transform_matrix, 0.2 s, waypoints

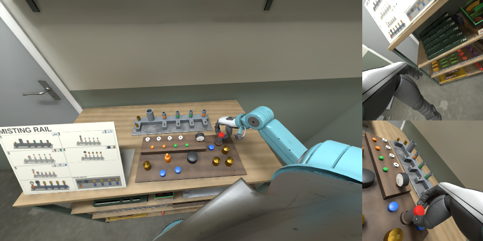R 348 -414 945, 0 0 -100, 100 4 0, 27, tips 15 24 124, 24 65 126, 6 67 125. L 150 400 754, 0 0 -100, -100 0 0, 96, tips 15 12 123, 21 -106 124, 4 -106 125. Base. Head -30 46. Camera 115 -40 1439, 61 -35 -71, -50 -87 0
right matrix: -0.042 0.999 0.000 0.348 0.999 0.042 0.000 -0.414 0.001 0.000 -1.000 0.945; gripper: 0.027; thumb: 0.015 0.024 0.124; index: 0.024 0.065 0.126; middle: 0.006 0.067 0.125
left matrix: 0.000 -1.000 0.000 0.150 -1.000 0.000 0.000 0.400 0.000 0.000 -1.000 0.754; gripper: 0.096; thumb: 0.015 0.012 0.123; index: 0.021 -0.106 0.124; middle: 0.004 -0.106 0.125
base: 0.000 0.000 0.000
head: -0.520 0.794

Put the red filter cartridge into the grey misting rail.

right matrix: -0.041 0.999 -0.001 0.348 0.999 0.041 0.001 -0.414 0.001 -0.001 -1.000 0.951; gripper: 0.009; thumb: 0.016 0.036 0.122; index: 0.023 0.063 0.125; middle: 0.006 0.061 0.123
